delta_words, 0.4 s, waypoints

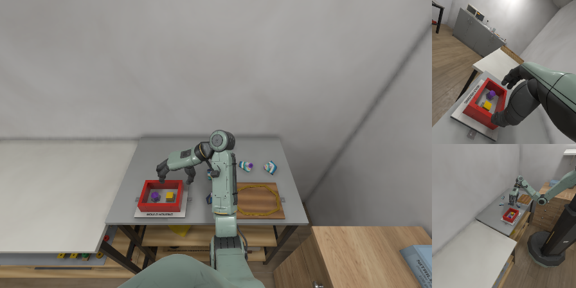R -159 616 415, -27 96 -2, -96 -27 -2, 80, tips 19 6 148, 31 106 150, 8 106 149, -13 48 79. Base. Head 56 45. Camera 778, 0 71 71, 100 0 0

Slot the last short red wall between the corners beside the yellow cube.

R right 0 open 32t500482499i500516500m500518500r500500500
